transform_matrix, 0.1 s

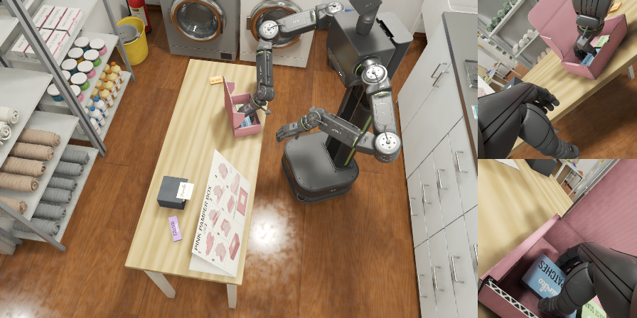R 557 16 19, 0 0 -100, 100 -2 0, 50, tips 13 7 105, 18 70 105, 3 70 105, -11 70 102, -23 66 92. L 421 228 133, 1 -1 -100, -94 35 -1, 66, tips 13 0 105, 18 -78 105, 3 -78 105, -10 -79 102, -23 -80 90. Base. Camera 888 1046 1448, -14 -50 -86, -96 27 1
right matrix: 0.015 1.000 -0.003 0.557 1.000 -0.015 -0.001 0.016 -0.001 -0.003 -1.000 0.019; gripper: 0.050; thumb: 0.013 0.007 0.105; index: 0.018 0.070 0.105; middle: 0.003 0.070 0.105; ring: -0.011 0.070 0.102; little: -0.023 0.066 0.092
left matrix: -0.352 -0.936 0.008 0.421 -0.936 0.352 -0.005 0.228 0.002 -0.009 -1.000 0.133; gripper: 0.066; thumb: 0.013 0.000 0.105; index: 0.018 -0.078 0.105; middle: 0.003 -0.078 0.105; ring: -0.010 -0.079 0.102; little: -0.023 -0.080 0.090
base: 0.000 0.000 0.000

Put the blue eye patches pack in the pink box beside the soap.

right matrix: 0.014 1.000 -0.002 0.558 1.000 -0.014 -0.001 0.016 -0.001 -0.002 -1.000 0.017; gripper: 0.035; thumb: 0.013 0.021 0.104; index: 0.018 0.062 0.104; middle: 0.003 0.065 0.104; ring: -0.011 0.068 0.102
left matrix: -0.352 -0.936 0.008 0.421 -0.936 0.352 -0.004 0.228 0.001 -0.009 -1.000 0.133; gripper: 0.065; thumb: 0.012 -0.001 0.105; middle: 0.003 -0.079 0.105; ring: -0.011 -0.079 0.102
